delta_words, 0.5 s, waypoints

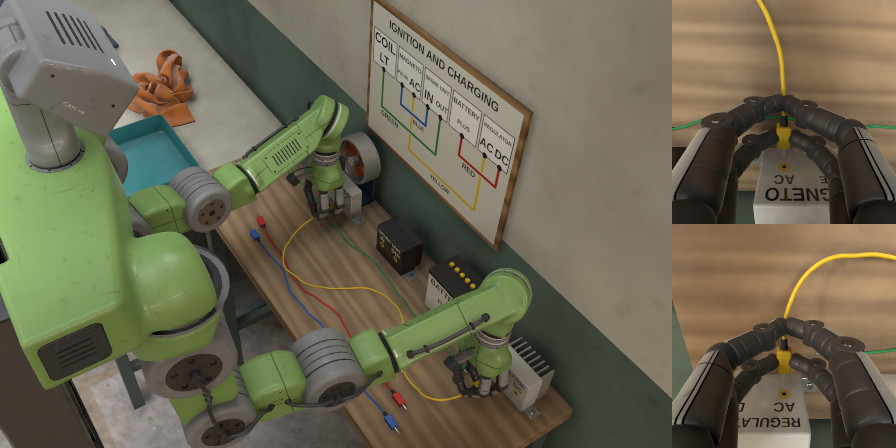R 253 1146 701, -6 100 -4, -55 0 84, 0, tips 19 -2 146, 18 7 147, -18 11 146, -18 -12 146. L -27 1143 1153, -4 100 -3, -51 0 86, 0, tips 18 4 145, 18 -6 146, -18 -11 146, -18 12 146. Base. Camera 1189, 0 72 70, 100 0 0

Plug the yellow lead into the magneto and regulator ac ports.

R right 15 up 2 away 9t500530479i500458468m500461473r500539474 L right 15 down 1 away 11 tipaway 0t500474482i500537472m500540472r500459472 B500500500
